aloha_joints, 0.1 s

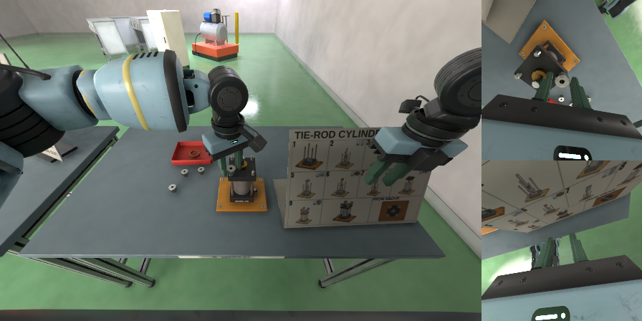R joints 123 65 -80 120 101 -102 -119, 417 -309 220, 1 1 -100, -9 -100 -1, 30. L joints 129 17 -97 93 103 -86 108, 488 28 178, 0 0 -100, -55 84 0, 35. Torso joints 415. Base. Head 0 45. Camera 191 0 504, 71 0 -71, 0 -100 0
[2.258, 0.288, -1.697, 1.622, 1.792, -1.500, 1.889, 0.31, 2.155, 1.139, -1.400, 2.092, 1.767, -1.787, -2.073, 0.27, 0.415, 0.000, 0.000, 0.000, 0.005, 0.786]

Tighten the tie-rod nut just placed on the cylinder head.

[2.281, 0.284, -1.727, 1.621, 1.813, -1.477, 2.358, 0.31, 2.155, 1.138, -1.401, 2.092, 1.767, -1.787, -2.073, 0.27, 0.415, 0.000, 0.000, 0.000, 0.005, 0.786]
